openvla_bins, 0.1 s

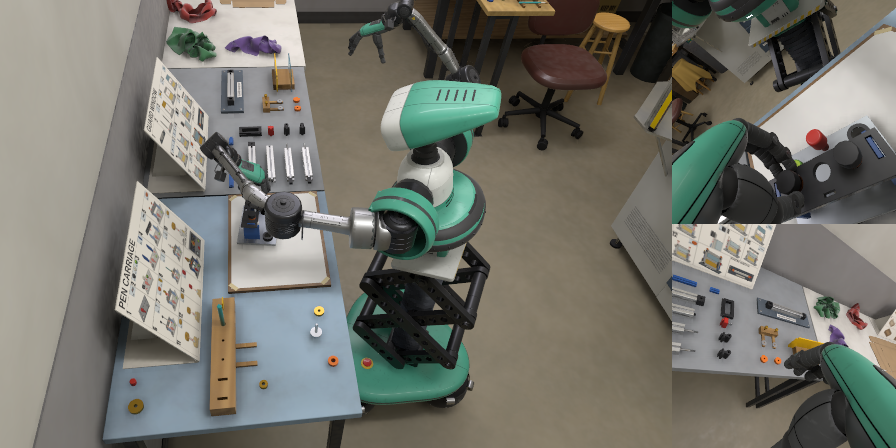R 106 -578 1852, -6 68 73, -92 -32 22, 96, tips 15 -12 123, 21 106 124, 4 106 125, -13 107 122, -28 104 102. L -255 -83 1678, -7 68 73, -99 3 -12, 21, tips 17 -29 125, 24 -64 125, 6 -64 126, -10 -42 56, -22 -42 51. Base. Camera 1286, 6 -68 -73

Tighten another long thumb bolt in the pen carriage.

128 128 128 128 128 128 255 128 128 128 128 128 128 128 128 128 128 128 128 128 128 128 128 128 128 130 102 101 65 128 129 128 128 127 128 128 127 128 128 128 128 128 128 128 128 128 128
